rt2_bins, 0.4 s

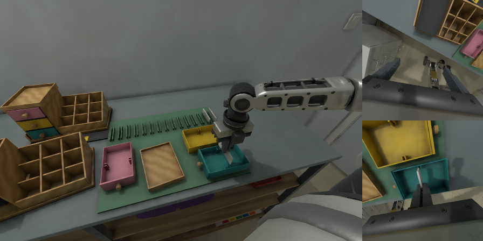R 317 -336 930, 0 0 -100, -26 -97 0, 3. L 401 340 1159, 0 0 -100, 0 -100 0, 110. Base. Head -30 41. Camera 113 -42 1342, 65 -37 -66, -49 -87 0

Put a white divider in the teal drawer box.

0 128 128 124 128 128 128 255 128 128 128 128 128 128 0 128 128 128 128 128
